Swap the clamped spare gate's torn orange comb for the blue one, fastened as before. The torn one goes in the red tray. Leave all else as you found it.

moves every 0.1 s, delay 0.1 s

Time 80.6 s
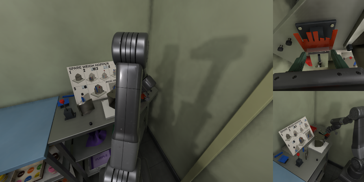C537 R505636428474577559408500460068e497524332

hold
hold
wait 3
R500497499
R500493499
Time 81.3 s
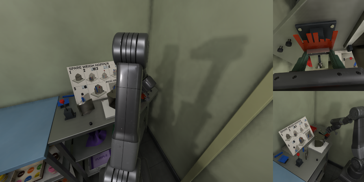C537 R506637428474577559408499460056e497524332

R499488499
R499484499
R499484499
R500486499
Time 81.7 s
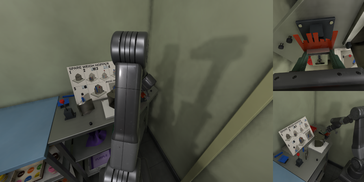C537 R506633428474577559408499460056e497523329

hold
hold
R499499499
hold
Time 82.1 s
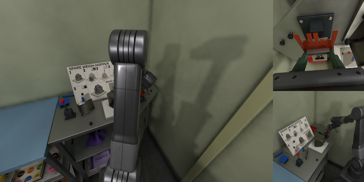C537 R506629428474577559408499460056e496522328

hold
R499500499
R499502499
R500504499
R500505499
R500506498
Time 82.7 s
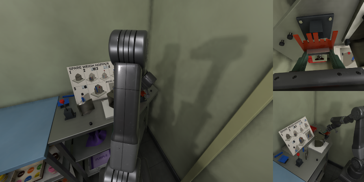C537 R506630428474577559408499460056e496522328

R500506498
R500506499
R499506500
R499504499
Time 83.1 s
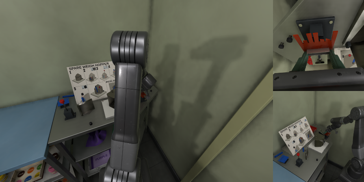C537 R506633428474577559408499460056e497523330

R500503499
R500501499
hold
hold
